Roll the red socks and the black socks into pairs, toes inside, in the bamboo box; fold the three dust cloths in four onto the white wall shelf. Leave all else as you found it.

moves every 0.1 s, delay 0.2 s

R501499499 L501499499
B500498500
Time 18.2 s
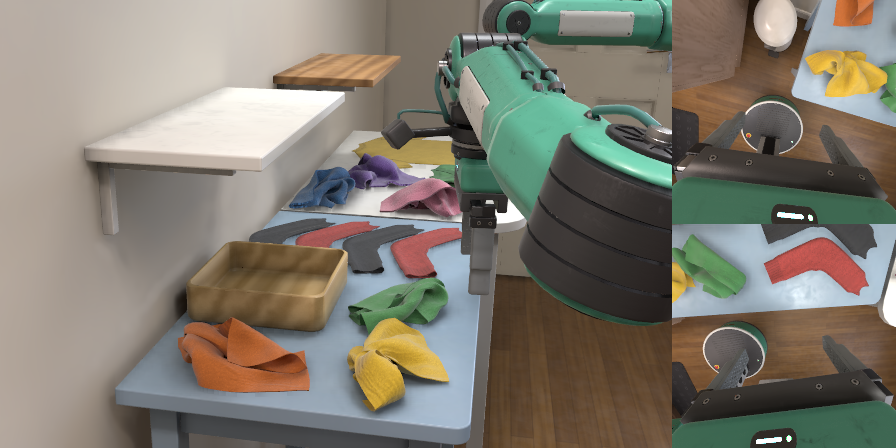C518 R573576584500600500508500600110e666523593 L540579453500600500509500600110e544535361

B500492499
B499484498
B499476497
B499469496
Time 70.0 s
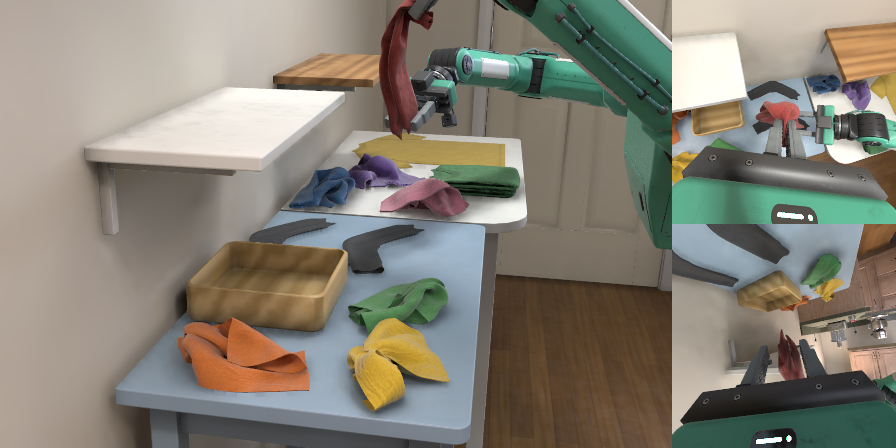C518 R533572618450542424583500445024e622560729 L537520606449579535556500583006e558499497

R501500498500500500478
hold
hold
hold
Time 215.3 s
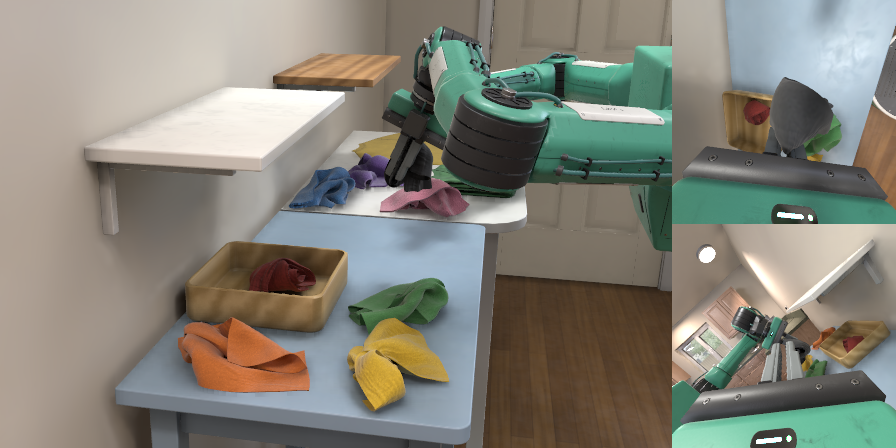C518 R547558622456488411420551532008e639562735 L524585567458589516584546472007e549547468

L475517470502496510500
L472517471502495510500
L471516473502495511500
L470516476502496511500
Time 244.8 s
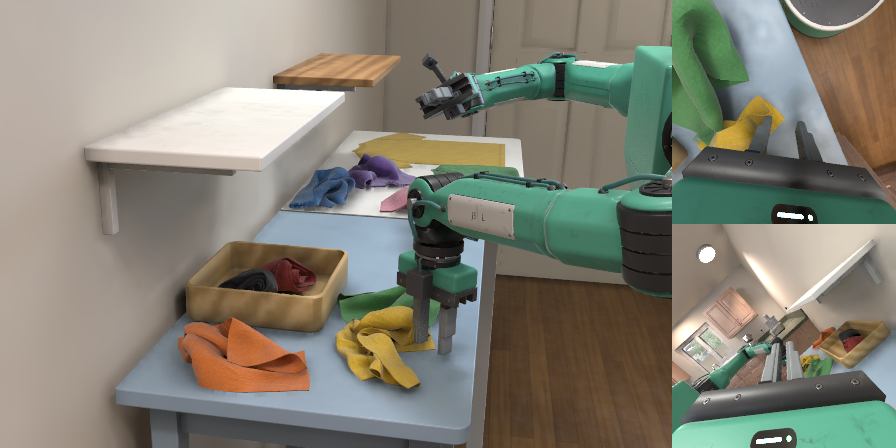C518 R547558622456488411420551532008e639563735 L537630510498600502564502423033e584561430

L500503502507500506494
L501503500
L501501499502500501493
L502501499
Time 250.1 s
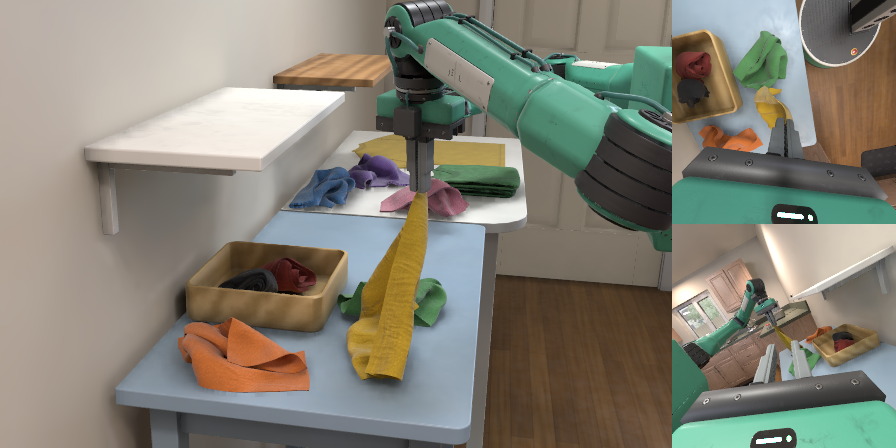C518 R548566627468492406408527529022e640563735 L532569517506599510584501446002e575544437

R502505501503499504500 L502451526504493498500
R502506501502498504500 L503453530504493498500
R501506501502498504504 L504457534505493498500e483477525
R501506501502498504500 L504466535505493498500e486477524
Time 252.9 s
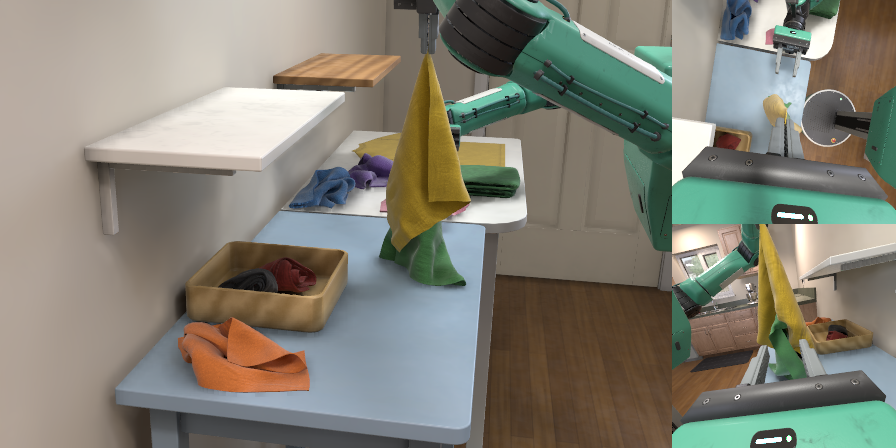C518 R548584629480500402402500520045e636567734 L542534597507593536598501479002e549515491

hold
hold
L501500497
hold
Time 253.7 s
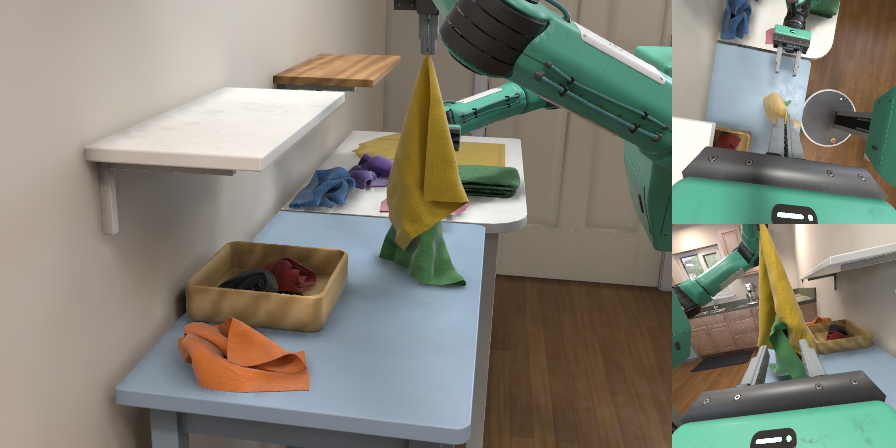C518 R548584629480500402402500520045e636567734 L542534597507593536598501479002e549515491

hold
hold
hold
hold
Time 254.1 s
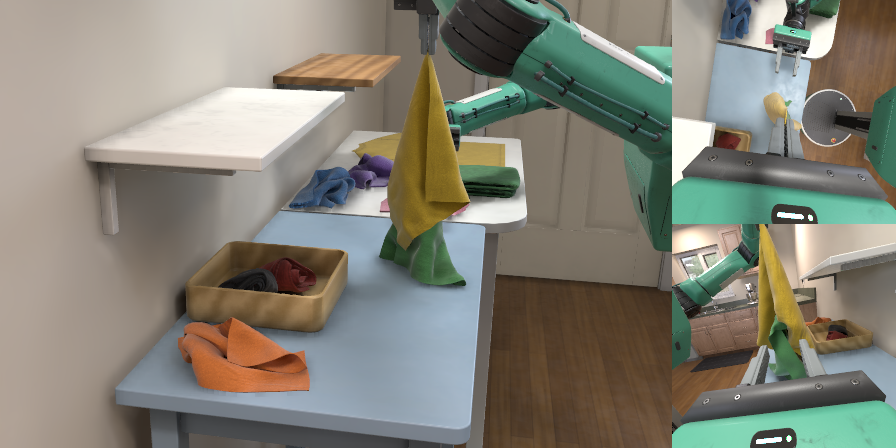C518 R548584629480500402402500520045e636567734 L542534597507593536598501479002e549515491

hold
hold
hold
hold
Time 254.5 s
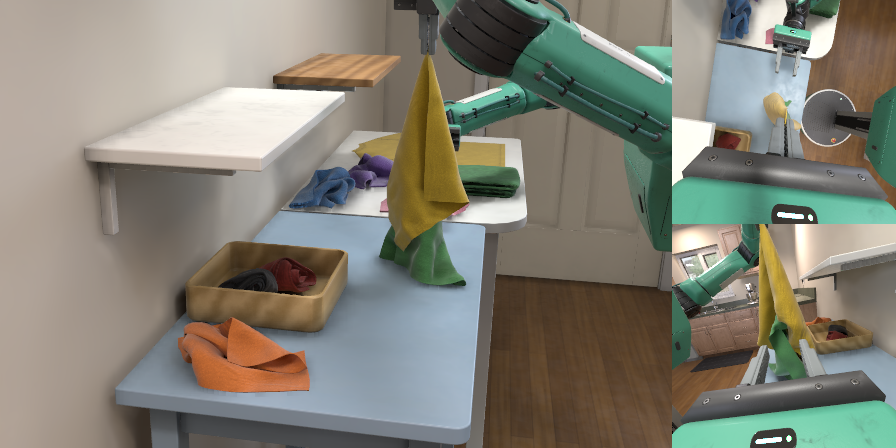C518 R548584629480500402402500520045e636567734 L542534597507593536598501479002e549515491

hold
hold
hold
hold
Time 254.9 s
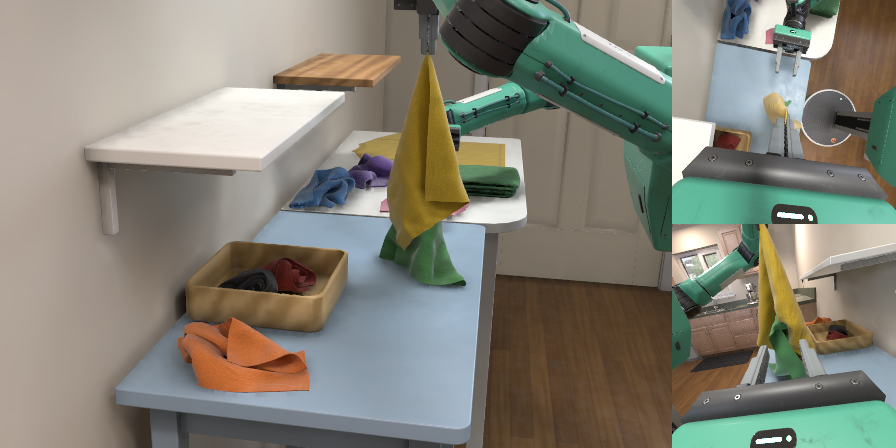C518 R548584629480500402402500520045e636567734 L542534597507593536598501479002e549515491

hold
hold
hold
hold
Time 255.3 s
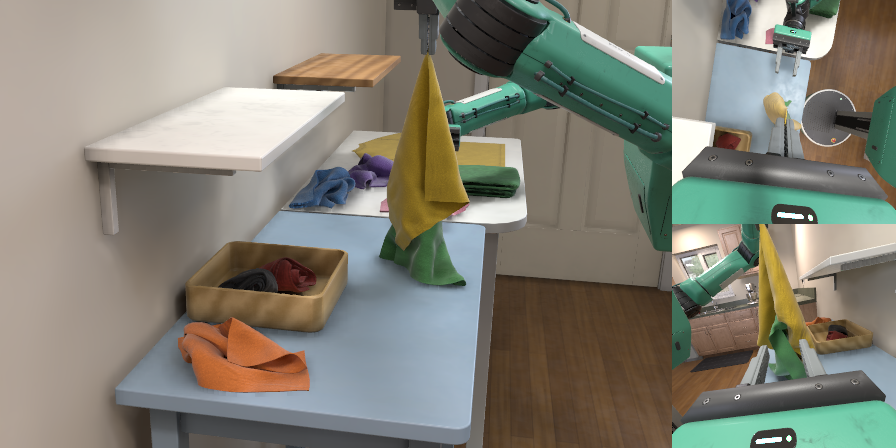C518 R548584629480500402402500520045e636567734 L542534597507593536598501479002e549515491

L501499498
R504501495506497501500 L501501495
R506504492512495502497 L500502491500501500500
R507505490515494503500 L500503489
R506505491515493503500 L500503489499501500500
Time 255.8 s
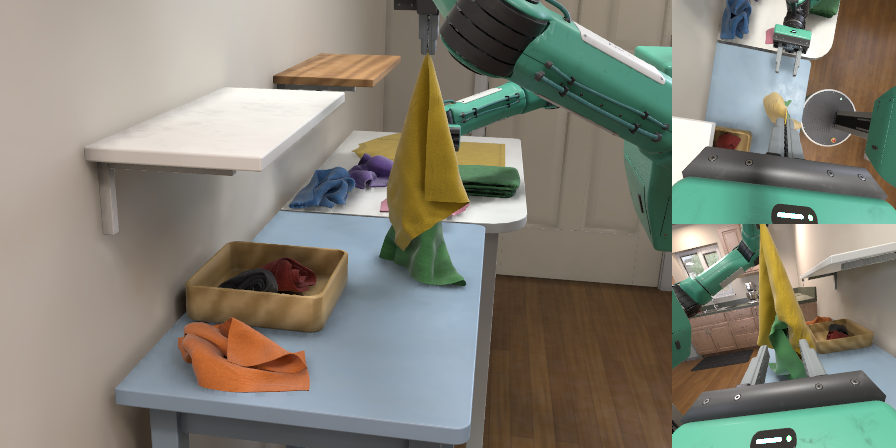C518 R549585628482505402402498518044e634564734 L542534596507593536598501479002e549516489

R506505492515493503500 L500503490
R505506493516493502500 L500503490499501500500
R504507493516493502500 L500503490
R502507494515493503497 L500503490499501500500
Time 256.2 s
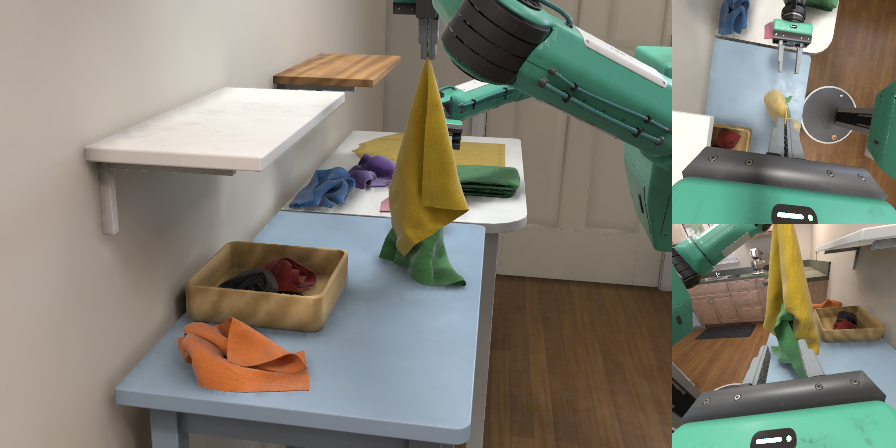C518 R551588625491526404401491507042e630557732 L541536592507593535598501478002e549518486

R502507494515493503500e484478493 L500503490499501500500
R502507495515494503500 L500503490
R501507496515494503500 L501502489500501501500
R500508496516493503500 L501503489499501501500e502501493
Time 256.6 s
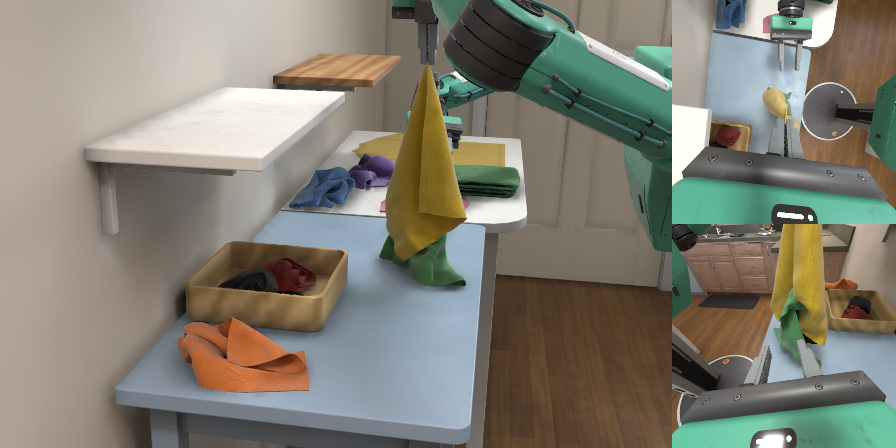C518 R552591623499547412401487494039e623548729 L541538588508594534597500476002e549519483

R498508497516493503500 L500503490499501500500e502501493
R496509497515493503500 L500503490499501500500
R495510498515493502500 L500503490
R495509498515494502500 L500503491499501500500
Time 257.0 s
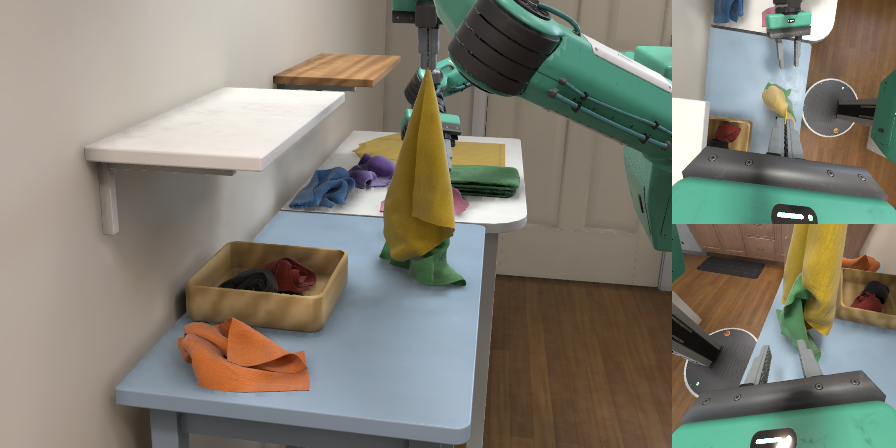C518 R551595622504565424403485481039e616539724 L541539584508594533597500475002e550520480

R494510500515494503500 L500503490
R494510501515493503500 L501503490499501500500
R493511502515493503500 L501502490499501501500
R492512503515493503500 L500502491
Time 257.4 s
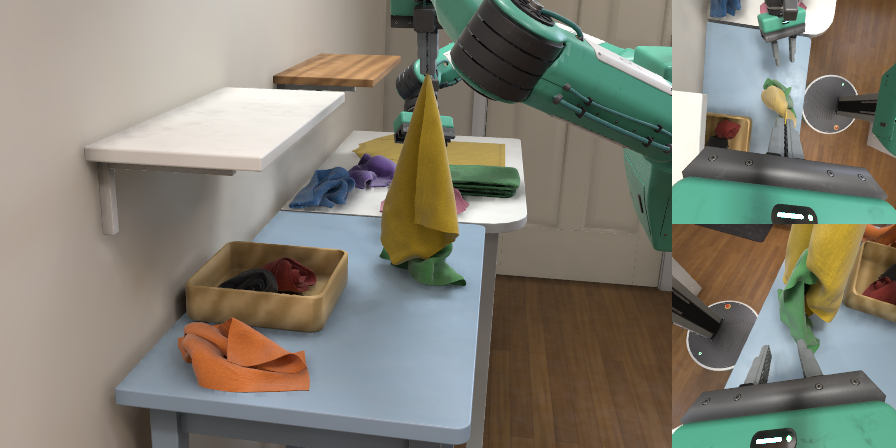C518 R548599622508580441406487469039e608532717 L540541580508594532597500474002e551522477

R491513504515494503500 L500503491500501500500
R490513504516494503497 L500503491499502500500
R489514504515493503497 L500503490
R488514504515493503500 L501503491
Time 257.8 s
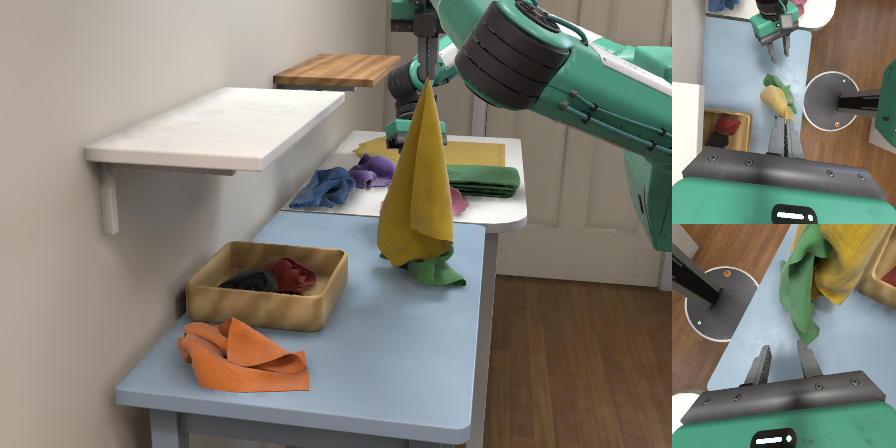C518 R543605624509593464411492456039e600525709 L540543576509595530596500472002e552523474

R486515504515493503500 L501501494
R487514504515494503500
R492509503509496502500
hold
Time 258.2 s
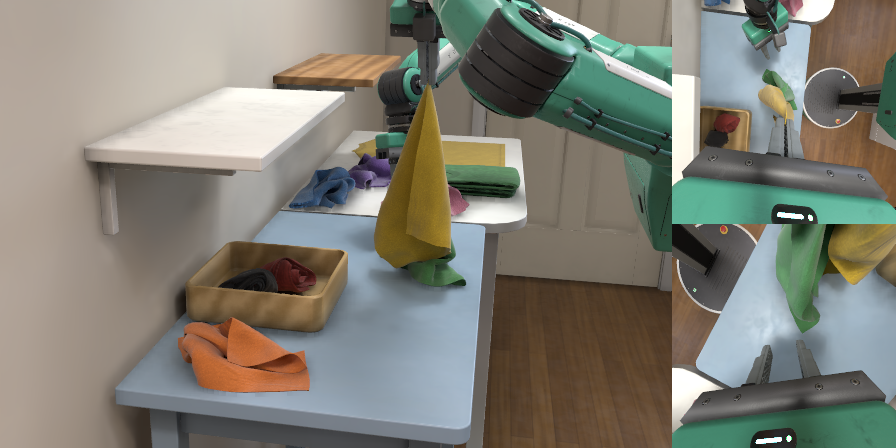C518 R538611626509598483415498447036e591521698 L540544573508595530596500472002e552524472

hold
hold
hold
hold
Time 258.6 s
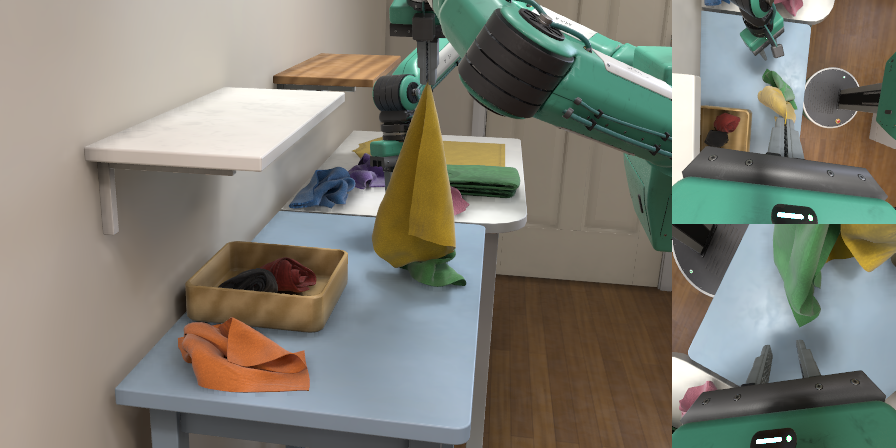C518 R537613626508599488417500445036e590521697 L540543574508595530596500472002e552524472

L501500501
hold
hold
hold
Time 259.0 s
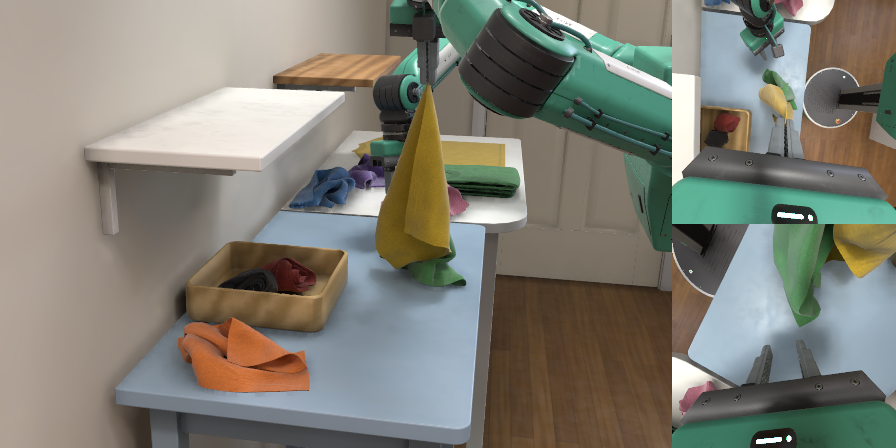C518 R537613626508599488417500445036e590521697 L540544574509595530596500472002e552524472

hold
hold
hold
hold
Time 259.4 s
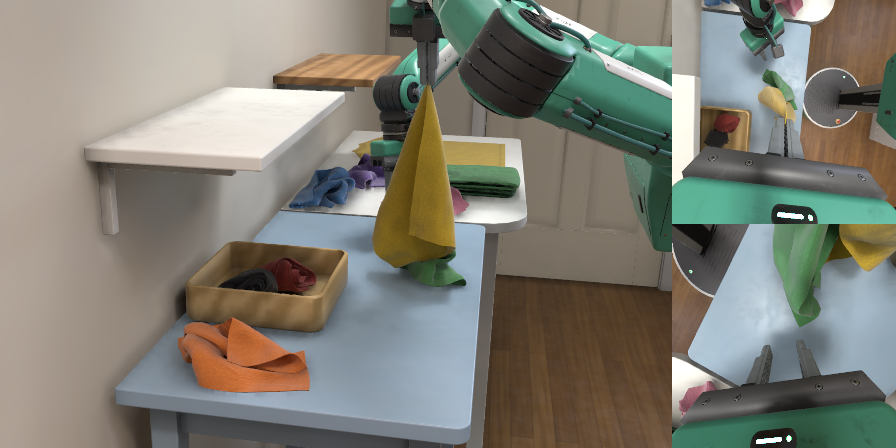C518 R537613626508599488417500445036e590521697 L540544574509595530596500472002e552524472

hold
hold
hold
hold
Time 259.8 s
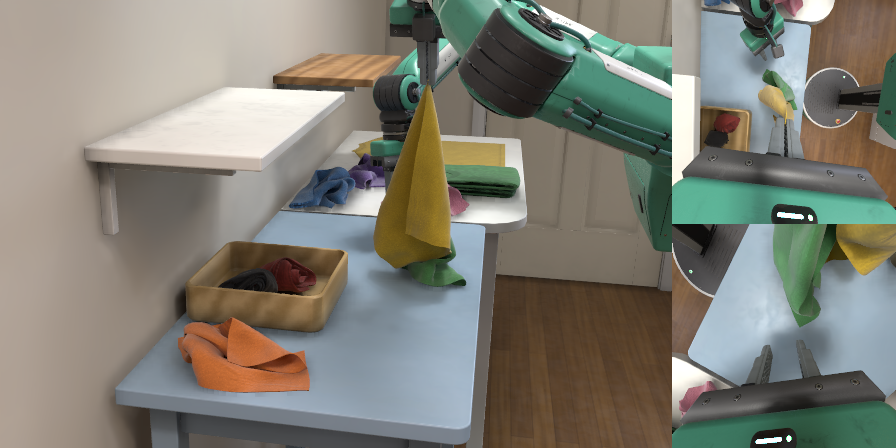C518 R537613626508599488417500445036e590521697 L540544574509595530596500472002e552524472

hold
hold
hold
hold
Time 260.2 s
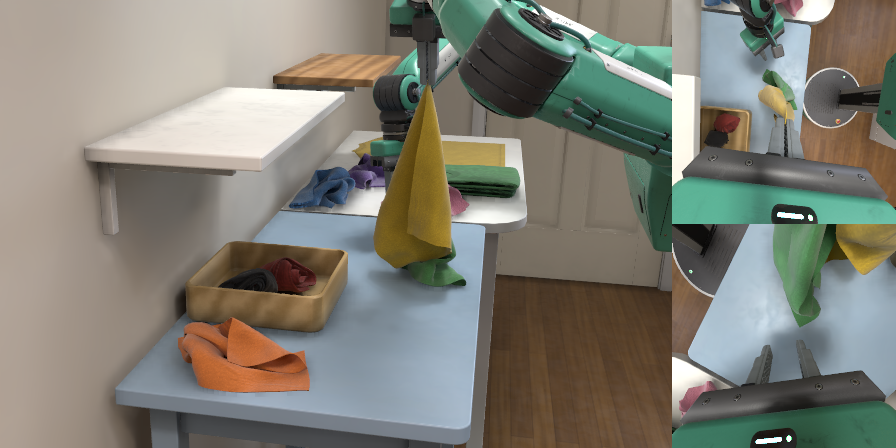C518 R537613626508599488417500445036e590521697 L540544574508595530596500472002e552524472

hold
hold
hold
hold
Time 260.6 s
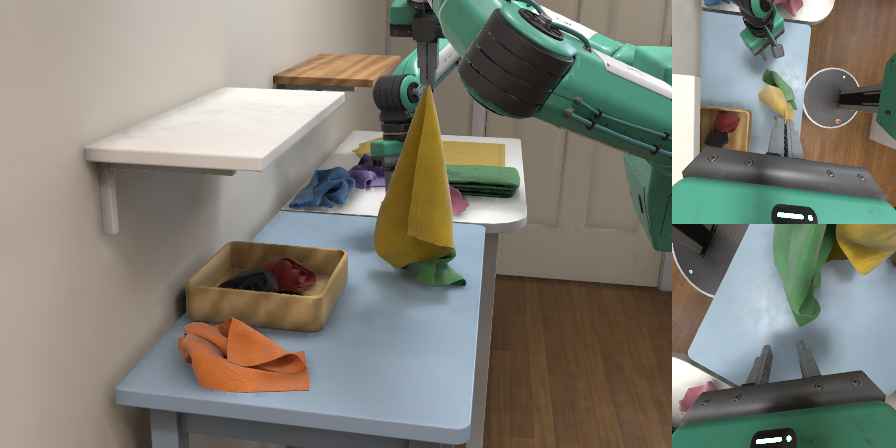C518 R537613626508599488417500445036e590521697 L540544574508595530596500472002e552524472

hold
hold
hold
R501500500500499500500
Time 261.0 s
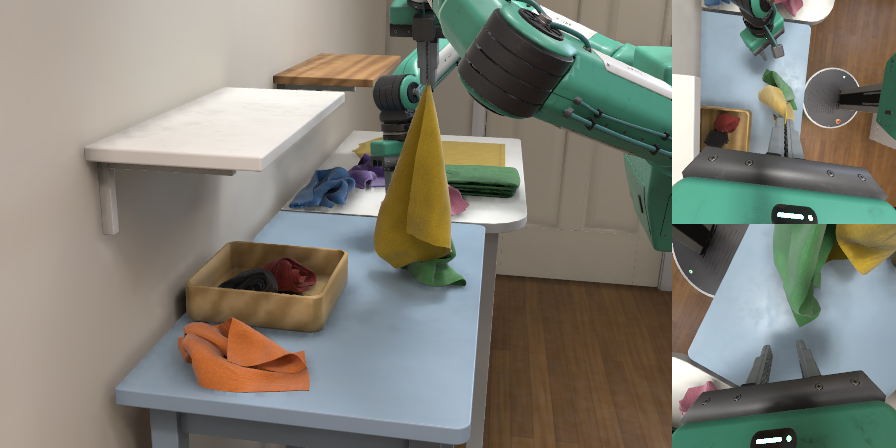C518 R537613626508599488417500445036e590521697 L540544574508595530596500472002e552524472

R499504500500493501500e496502497
R497507501501486503500
R496509501501482503500 L501499500
R496509501500482503497
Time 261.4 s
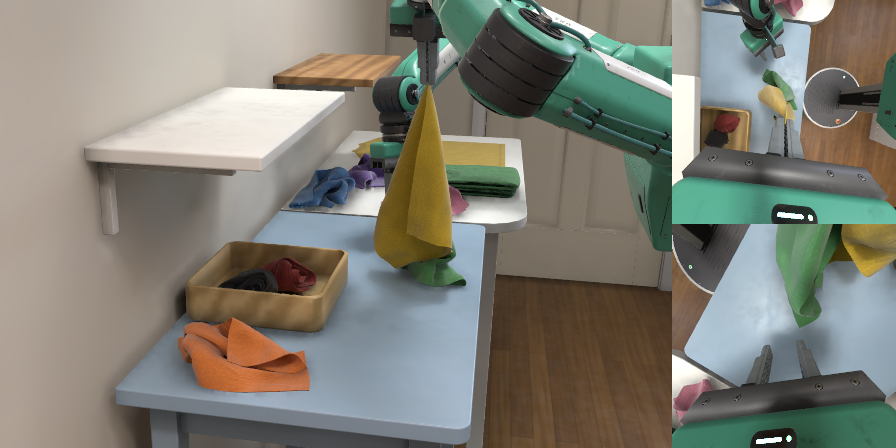C518 R536614626507599489422499437036e589522696 L540544574508595530596500472002e552524472

R497508500500482503500
R497508501500482503500
R498507500500482503500
R498508500500482503500
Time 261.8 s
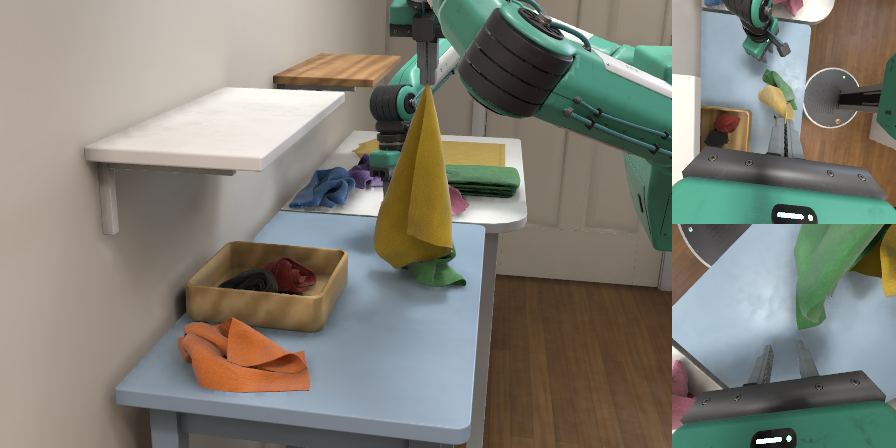C518 R534618627506599492442497418033e587525695 L540544574509595530596500472002e552524472

R498508500500482503500
R498507500501482504500
R499507500501482504500
R500507499500482503500
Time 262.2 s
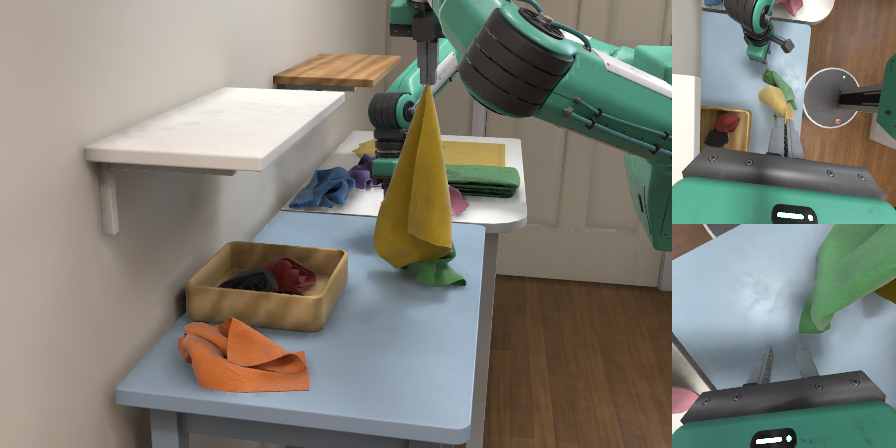C518 R533622627504600494470495405033e586529695 L540544574508595530596500472002e552524472

R499507499500482503500
R499507499500482503497
R500507499500482503497e497505498
R501506499500483503500
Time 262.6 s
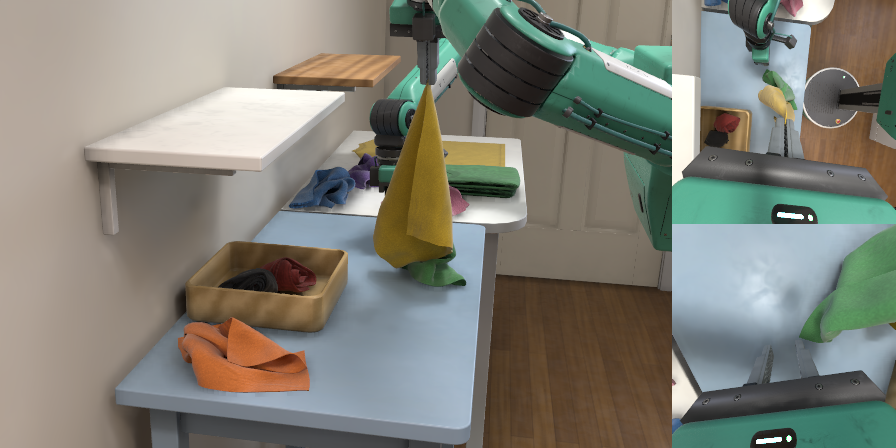C518 R532625626502600495493495400032e585532695 L540544574508595530596500472002e552524472

R501506497500489502500
R501506494
R501506491
R502505489
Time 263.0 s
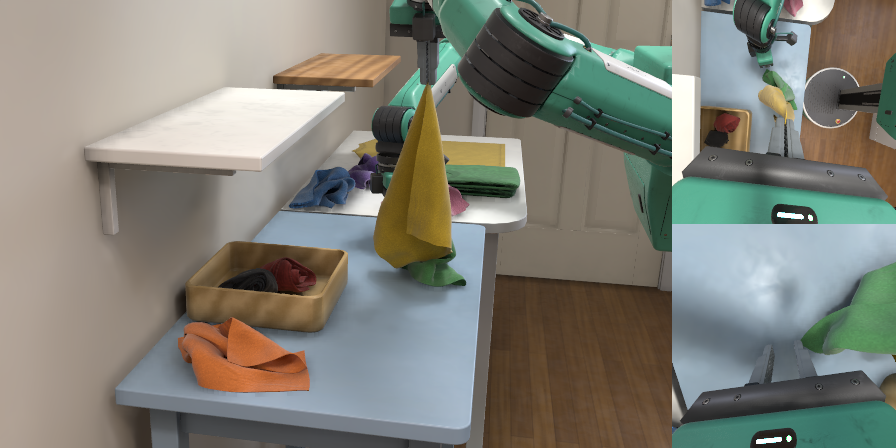C518 R532629624500600495510495401030e584533695 L540544574508595530596500472002e552524472

R503503488
R503501487
R502500489
R501500492
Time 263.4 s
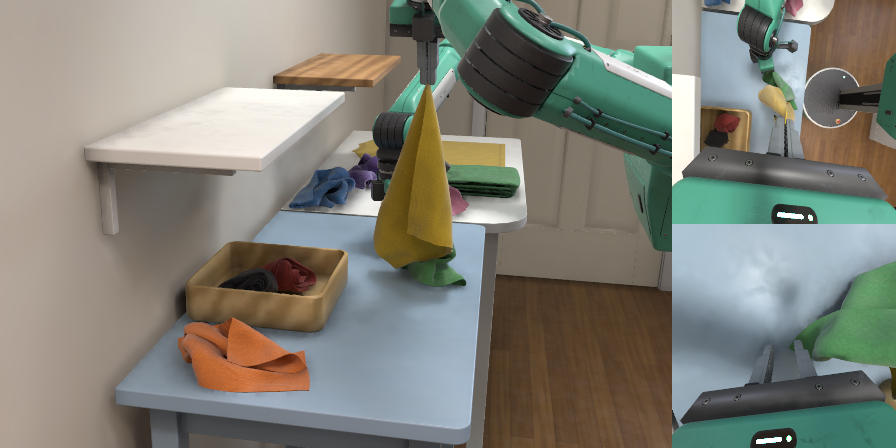C518 R533630620500600495509495401030e581534691 L540544574508595530596500472002e552524472

R501501496
R501503498
R501504500
R501504500
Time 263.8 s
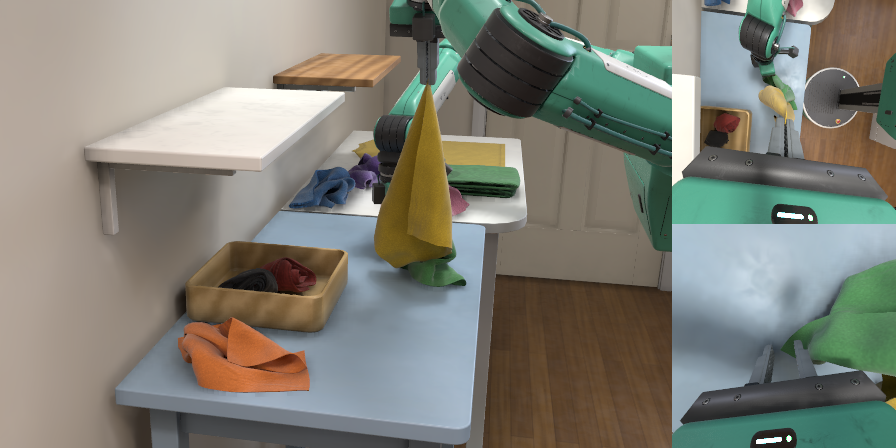C518 R533631617500600495509495401030e580535690 L540544574508595530596500472002e552524472

R501503500
hold
hold
hold
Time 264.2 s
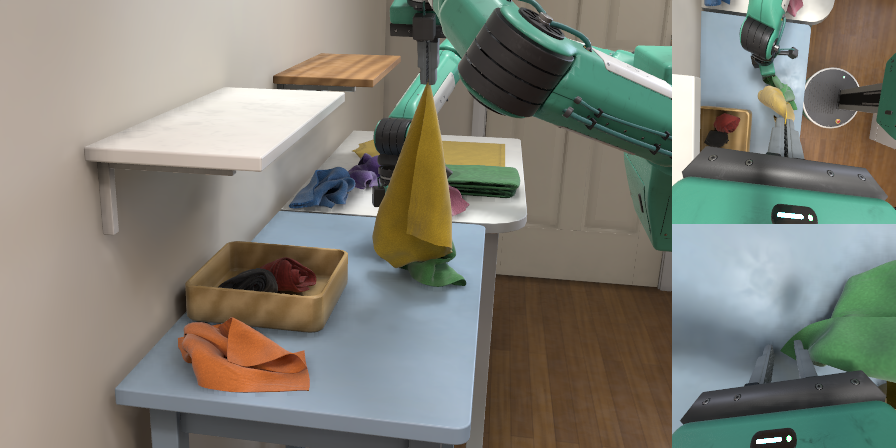C518 R533632617500600495509495401030e580535689 L540544574508595530596500472002e552524472

R501501500500500500500
hold
hold
R501502501501500500495
R501502502501500500488
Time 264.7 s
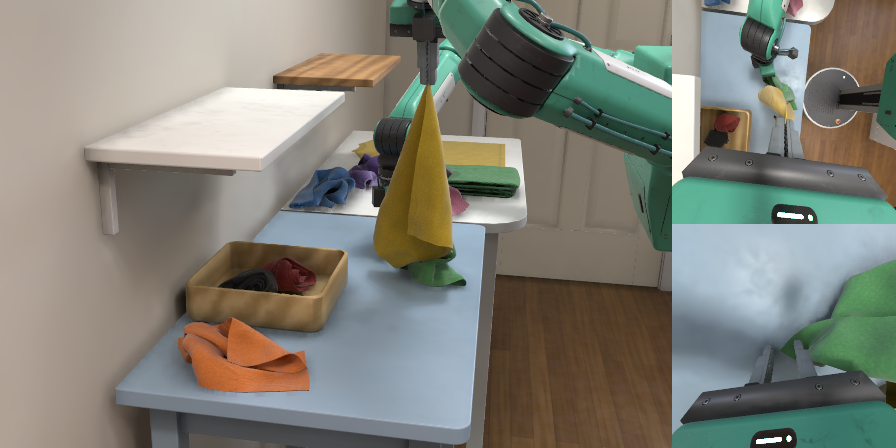C518 R533632617500600495509495401030e580535689 L540544574508595530596500472002e552524472

hold
R501501502500500500493
hold
R501502503501500500494
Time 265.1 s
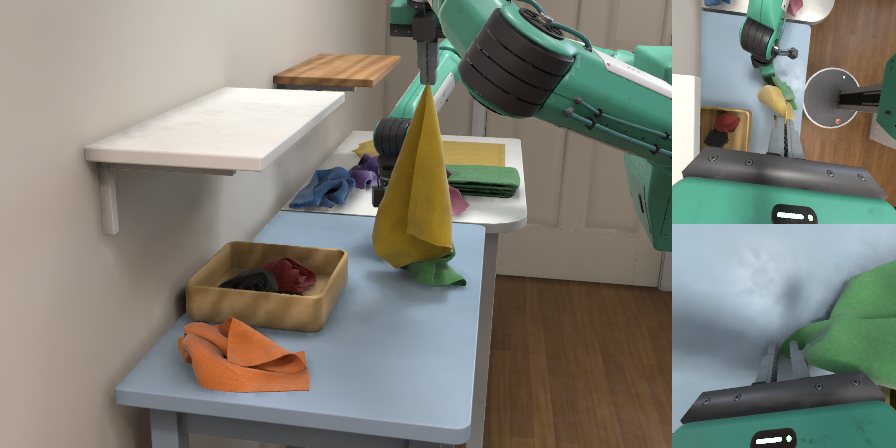C518 R533632618500600496509496400011e580535689 L540544574508595530596500472002e552524472

R501501503501500500494
hold
R502502502500500500500
hold
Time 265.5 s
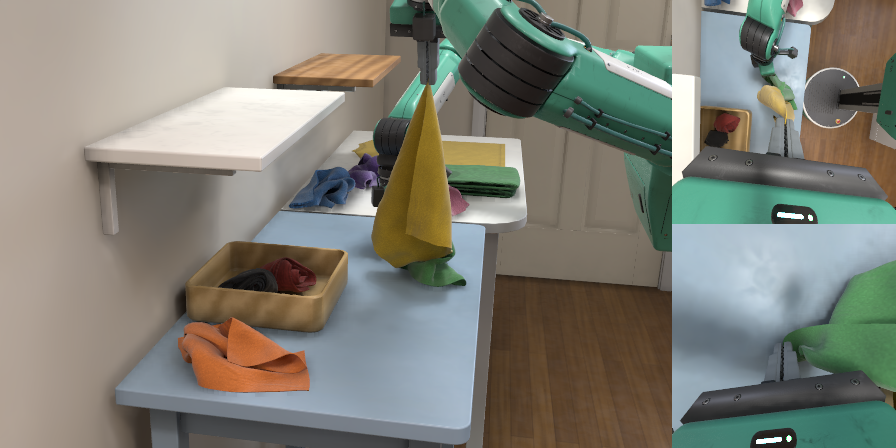C518 R532632618500600497509497400002e580535689 L540544574508595530596500472002e552524472

hold
hold
hold
hold
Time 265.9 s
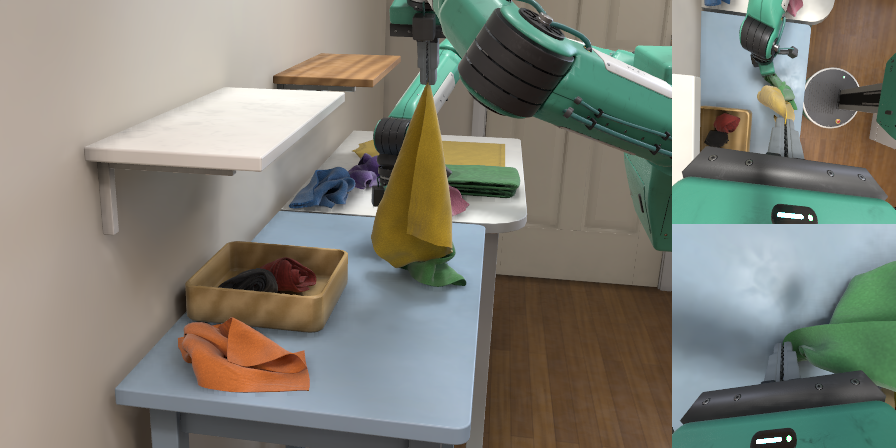C518 R533632619500600496509497400002e580535689 L540544574508595530596500472002e552524472

R502496502500501500500 L500501491499503501500
R504491503499502500500 L498503482498506501500
R504488503499502500500 L497503477498507501500e506504486
R504488504499503500500 L498503477498507501500e506505486
R505490504498504500500 L498502478498507501500e505507487
